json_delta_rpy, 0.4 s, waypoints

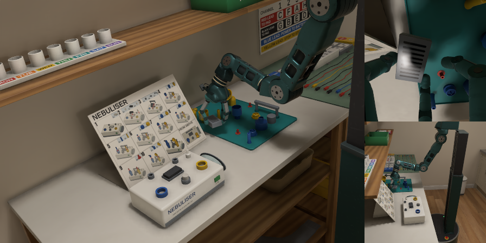R 527 96 76, 0 -3 -100, -41 -91 3, 57, tips 0 -57 152, 34 20 153, -12 7 155. Base. Camera -642 886 827, 78 -41 -47, -52 -84 -13

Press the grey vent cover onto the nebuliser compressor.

{"arm": {"position": {"x": -4.8, "y": 37.3, "z": 10.3}, "rotation": {"roll": -4.0, "pitch": -6.1, "yaw": 33.4}, "grip": 0.23, "thumb": {"thumb_x": 0.0, "thumb_y": 9.6, "thumb_z": -0.7}, "index": {"index_x": -9.3, "index_y": -5.2, "index_z": -3.2}, "middle": {"middle_x": 12.7, "middle_y": -8.0, "middle_z": -8.2}}}
